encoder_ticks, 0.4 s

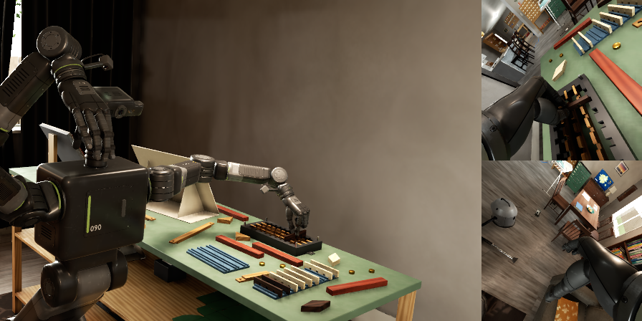R joints 136 44 -69 79 -91 115 -144, 420 -272 1363, 0 0 -100, 100 0 0, 96, tips 15 -12 123, 21 106 124, 4 106 125, -13 107 122, -28 104 102. L joints 94 115 -97 65 127 -59 -64, 201 767 921, 8 5 -100, -100 2 -8, 0, tips 15 -34 125, 16 -52 126, 6 -44 71, -10 -41 63, -21 -39 57. Torso joints 264. Base. Camera 1371 -877 1572, -66 73 -19, 73 68 7
3595,2544,1266,2952,1017,3358,415,96,15,-12,123,21,106,124,4,106,125,-13,107,122,-28,104,102,3123,3359,948,2786,3494,1375,1323,0,15,-34,125,16,-52,126,6,-44,71,-10,-41,63,-21,-39,57,264,0,0,2048

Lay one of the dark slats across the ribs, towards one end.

3595,2545,1266,2952,1017,3358,415,96,15,-12,123,21,106,124,4,106,125,-13,107,122,-28,104,102,3133,3339,932,2743,3517,1345,1315,0,15,-39,123,16,-53,125,6,-44,71,-10,-41,63,-21,-39,57,264,0,0,2048
